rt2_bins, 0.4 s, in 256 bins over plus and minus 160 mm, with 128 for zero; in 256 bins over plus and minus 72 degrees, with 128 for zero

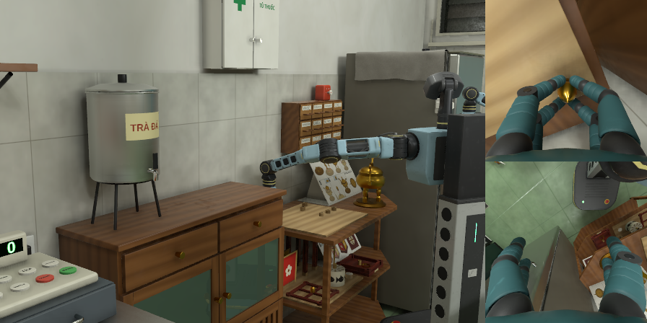R 218 -299 371, 0 0 -100, 0 100 0, 112, tips 19 -66 131, 19 66 131, -19 66 131, -19 -66 131. L 414 662 38, 0 0 -100, -4 100 0, 4, tips 19 12 131, 19 -8 132, -19 -8 131, -19 9 131. Base. Camera -1698 1624 676, 92 -36 -17, -37 -93 0

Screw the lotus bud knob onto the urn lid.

0 128 128 128 128 128 128 0 128 128 128 128 128 128 128 128 128 128 128 128 135 93 165 128 128 128 255 128 125 127 128 132 126 128 131 126 128 124 126 128 128 128
